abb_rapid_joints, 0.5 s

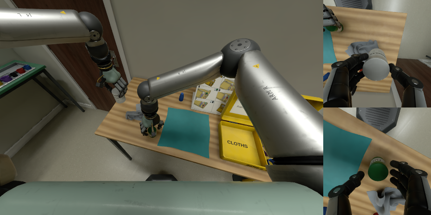R joints 101 0 -114 102 -64 5 86, 421 57 73, 0 1 -100, -26 97 1, 61, tips 0 -40 145, 23 39 146, 0 38 146, -23 39 147. L joints 122 36 -122 95 -76 24 39, 567 250 235, 0 0 -100, 26 97 0, 53, tips 0 34 145, 23 -28 146, 0 -36 147, -23 -30 146. Torso joints 784. Base. Head 0 52. Camera 131 2 653, 61 0 -79, 0 -100 0
T_ROB_R: MoveAbsJ [100.6,0.0,-113.6,101.6,-64.2,5.5,85.6], vmax, fine, tool0;
T_ROB_R: g_MoveTo 60.6;
T_ROB_R: Set_thumb [0.0,-39.9,144.9];
T_ROB_R: Set_index [23.0,38.6,146.5];
T_ROB_R: Set_middle [0.0,38.4,146.5];
T_ROB_R: Set_ring [-23.0,38.6,146.6];
T_ROB_L: MoveAbsJ [121.9,35.7,-122.3,94.5,-75.7,24.0,39.4], vmax, fine, tool0;
T_ROB_L: g_MoveTo 52.6;
T_ROB_L: Set_thumb [0.0,34.0,145.1];
T_ROB_L: Set_index [23.0,-28.4,145.7];
T_ROB_L: Set_middle [0.0,-36.3,146.5];
T_ROB_L: Set_ring [-23.0,-30.4,146.2];
Set_torso [784.0];
Set_base [0.0,0.0,0.0];
Set_head [0.1,51.9];

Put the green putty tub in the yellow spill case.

T_ROB_R: MoveAbsJ [99.7,-0.7,-115.5,100.9,-62.4,4.5,85.4], vmax, fine, tool0;
T_ROB_R: g_MoveTo 61.2;
T_ROB_R: Set_thumb [0.0,-39.8,144.9];
T_ROB_R: Set_index [23.0,39.2,146.5];
T_ROB_R: Set_middle [0.0,39.1,146.5];
T_ROB_R: Set_ring [-23.0,39.2,146.6];
T_ROB_L: MoveAbsJ [122.0,35.7,-122.2,94.5,-75.9,24.1,39.4], vmax, fine, tool0;
T_ROB_L: g_MoveTo 37.7;
T_ROB_L: Set_thumb [0.0,23.2,143.1];
T_ROB_L: Set_index [23.0,-26.5,145.4];
T_ROB_L: Set_middle [0.0,-24.9,144.6];
T_ROB_L: Set_ring [-23.0,-26.3,145.0];
Set_base [0.0,-0.2,0.0];
